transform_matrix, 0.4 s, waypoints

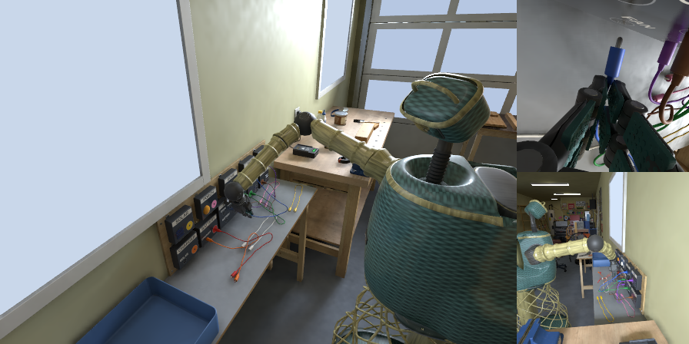R 740 -256 62, -7 -49 -87, -20 -84 50, 5. Base. Camera 325 843 942, 27 -84 -48, -96 -29 -2
matrix: 0.977 -0.198 -0.073 0.740 -0.208 -0.845 -0.493 -0.256 0.036 0.497 -0.867 0.062; gripper: 0.005
base: 0.000 0.000 0.000

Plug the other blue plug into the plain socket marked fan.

matrix: 0.973 -0.226 -0.054 0.749 -0.223 -0.839 -0.497 -0.255 0.067 0.495 -0.866 0.058; gripper: 0.000
